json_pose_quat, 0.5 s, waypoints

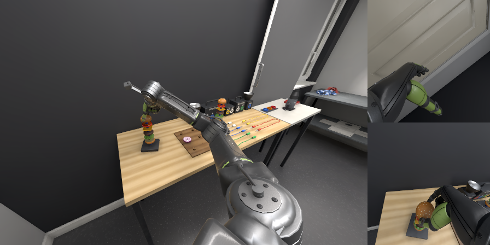R 601 -386 209, 34 20 -92, 56 -83 3, 31, tips 17 13 124, 15 74 125, 7 45 63, -10 43 56, -22 42 51. L 452 290 475, 96 -25 12, -23 -96 -15, 96, tips 15 12 123, 21 -106 124, 4 -106 125, -13 -107 122, -28 -104 102. Base. Head -50 31. Camera 77 -68 520, 55 -66 -52, -77 -64 0
{"right": {"position": [0.601, -0.386, 0.209], "rotation": [0.045, -0.935, -0.292, -0.198], "gripper": 0.031, "thumb": [0.017, 0.013, 0.124], "index": [0.015, 0.074, 0.125], "middle": [0.007, 0.045, 0.063], "ring": [-0.010, 0.043, 0.056], "little": [-0.022, 0.042, 0.051]}, "left": {"position": [0.452, 0.290, 0.475], "rotation": [0.038, 0.648, -0.136, 0.748], "gripper": 0.096, "thumb": [0.015, 0.012, 0.123], "index": [0.021, -0.106, 0.124], "middle": [0.004, -0.106, 0.125], "ring": [-0.013, -0.107, 0.122], "little": [-0.028, -0.104, 0.102]}, "base": [0.000, 0.000, 0.000], "head": [-0.877, 0.543]}

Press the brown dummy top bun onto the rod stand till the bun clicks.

{"right": {"position": [0.601, -0.385, 0.188], "rotation": [0.047, -0.937, -0.292, -0.189], "gripper": 0.016, "thumb": [0.020, 0.054, 0.112], "index": [0.021, 0.036, 0.110], "middle": [0.007, 0.044, 0.063], "ring": [-0.010, 0.043, 0.057], "little": [-0.021, 0.041, 0.052]}, "left": {"position": [0.451, 0.290, 0.475]}, "head": [-0.875, 0.544]}
